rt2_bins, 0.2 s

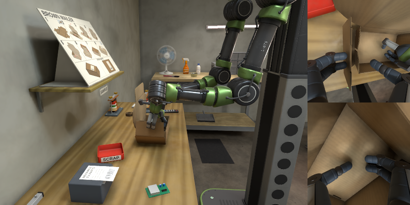R 530 -41 3, 3 1 -100, -76 -65 -3, 27, tips 0 -23 129, 12 21 131, -12 21 131. L 540 125 117, 19 -25 -95, -13 -96 23, 48, tips 0 33 129, 12 -32 131, -12 -32 131. Base. Camera 453 1033 498, 8 -96 -28, -100 -8 -1

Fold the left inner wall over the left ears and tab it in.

0 128 128 128 128 128 128 181 128 128 128 128 128 128 128 128 128 126 104 131 127 121 129 160 128 128 128 128 128 128 128 128 128 128 128 128
